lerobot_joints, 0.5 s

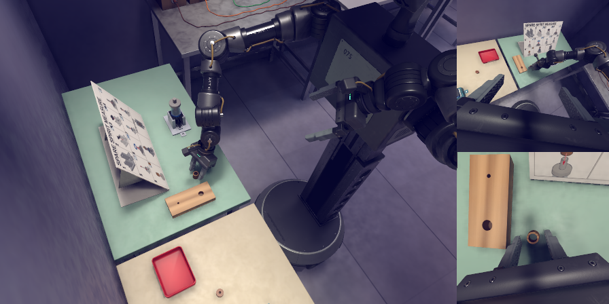R joints 77 22 -121 83 -38 -23 -48, 586 -176 31, 34 9 -94, 27 -96 0, 46. L joints 126 39 -65 142 -75 15 -4, 390 106 577, 46 -50 -73, -61 -78 16, 110. Torso joints 913. Base. Camera 842 455 1162, -30 -48 -82, -89 46 6
{"right_j1.pos": 77.1, "right_j2.pos": 22.0, "right_j3.pos": -120.8, "right_j4.pos": 83.5, "right_j5.pos": -38.3, "right_j6.pos": -22.7, "right_j7.pos": -47.5, "right_grip.pos": 42, "left_j1.pos": 126.2, "left_j2.pos": 38.7, "left_j3.pos": -64.6, "left_j4.pos": 142.0, "left_j5.pos": -74.6, "left_j6.pos": 15.1, "left_j7.pos": -4.1, "left_grip.pos": 100, "t1.pos": 912.8, "forward.pos": 0.0, "left.pos": 0.0, "turn_left.pos": 0.0}

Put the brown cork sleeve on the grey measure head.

{"right_j1.pos": 76.3, "right_j2.pos": 22.0, "right_j3.pos": -121.0, "right_j4.pos": 83.1, "right_j5.pos": -37.1, "right_j6.pos": -23.5, "right_j7.pos": -48.1, "right_grip.pos": 6, "left_j1.pos": 126.1, "left_j2.pos": 38.7, "left_j3.pos": -64.6, "left_j4.pos": 142.0, "left_j5.pos": -74.6, "left_j6.pos": 15.1, "left_j7.pos": -4.1, "left_grip.pos": 100, "t1.pos": 912.8, "forward.pos": 0.0, "left.pos": 0.0, "turn_left.pos": 0.0}
